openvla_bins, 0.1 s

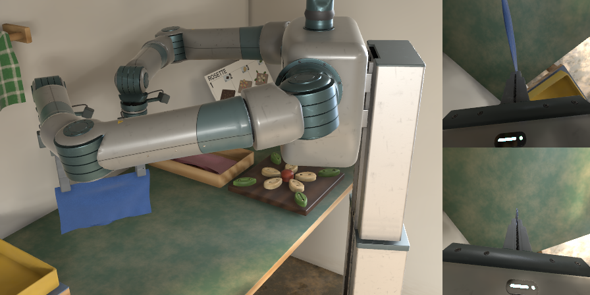R -221 63 1451, 2 90 43, 38 39 -84, 2. L -407 99 1383, 2 90 43, 38 39 -84, 2. Base. Camera 890, -2 -90 -43

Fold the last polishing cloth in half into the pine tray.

127 128 128 128 128 128 0 127 129 128 128 128 128 0 128 128 128
